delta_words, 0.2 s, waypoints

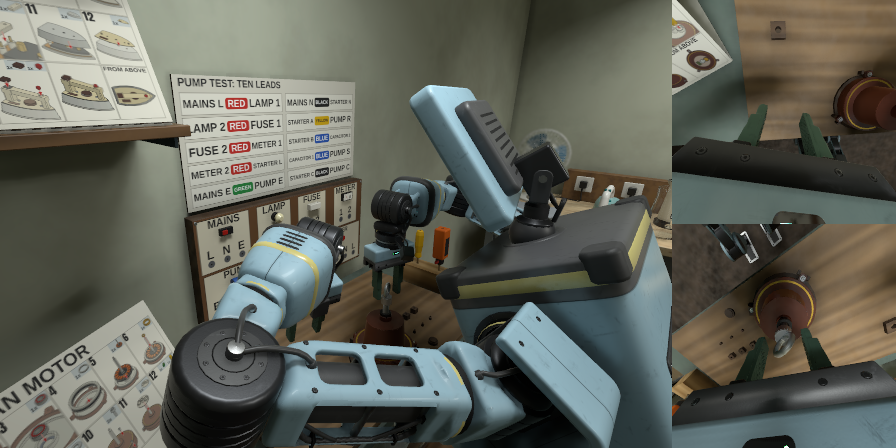R 126 442 781, 1 100 0, -86 1 -51, 47. L -58 432 611, -14 97 21, 84 0 54, 46. Base. Camera 651, 0 33 94, 100 -1 0

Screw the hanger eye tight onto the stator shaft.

R ccw 28 L right 0 B500500500
